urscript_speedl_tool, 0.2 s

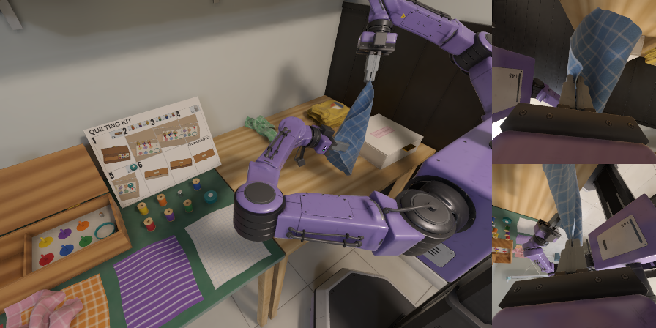R 371 309 728, -14 82 -55, 97 0 -25, 2. L 312 502 641, 89 40 20, -22 0 97, 6. Base. Camera 717, -1 67 74, 100 2 0

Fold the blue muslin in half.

speedl(in_tool([0.012, 0.050, 0.047, 0.24, 0.00, 0.37]), a=5) # right
rq_move(247) # right
speedl(in_tool([0.007, -0.042, -0.091, -0.14, 0.53, -0.11]), a=5) # left
rq_move(245) # left
set_base([0.000, 0.000, 0.00])
